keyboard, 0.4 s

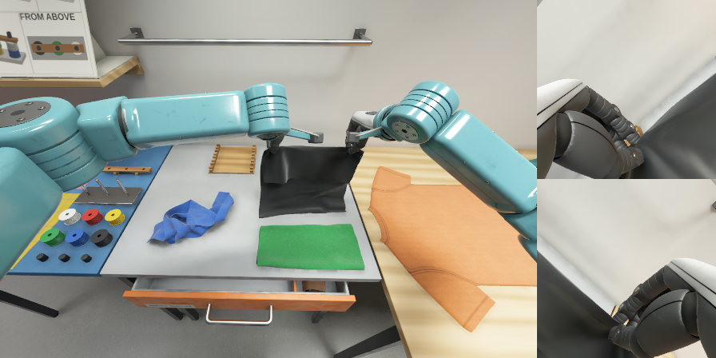R 213 320 431, 0 98 20, 1 -20 98, 0, tips 16 42 123, 20 56 125, 4 53 124. L 14 320 434, 0 98 21, -1 21 -98, 0, tips 15 -42 123, 22 -55 125, 4 -55 124. Base. Head 0 45. Camera 1292, 0 71 71, 100 0 0

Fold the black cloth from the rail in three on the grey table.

R> f18 w14 L> f18 w12 k1
